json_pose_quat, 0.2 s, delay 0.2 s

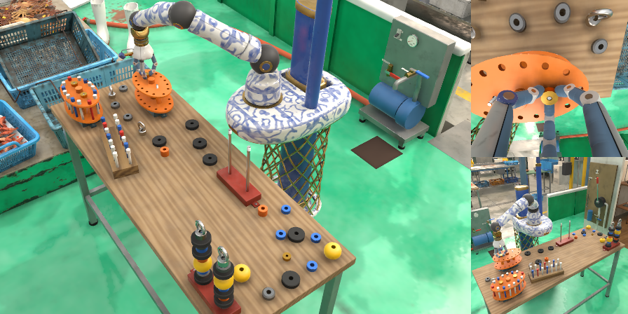R 335 -470 147, 0 0 -100, -60 -80 0, 21, tips 0 -18 146, 15 9 146, -17 10 146. Base. Camera 1091 1261 1326, -43 -61 -67, -82 58 1
{"arm": {"position": [0.335, -0.470, 0.147], "rotation": [0.002, 0.949, -0.316, 0.001], "gripper": 0.021, "thumb": [0.000, -0.018, 0.146], "index": [0.015, 0.009, 0.146], "middle": [-0.017, 0.010, 0.146]}, "base": [0.000, 0.000, 0.000]}

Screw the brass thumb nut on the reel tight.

{"arm": {"position": [0.334, -0.469, 0.149], "rotation": [0.001, 0.919, -0.395, 0.000], "gripper": 0.006, "thumb": [0.000, 0.003, 0.135], "index": [-0.009, -0.004, 0.130], "middle": [0.008, -0.006, 0.130]}}
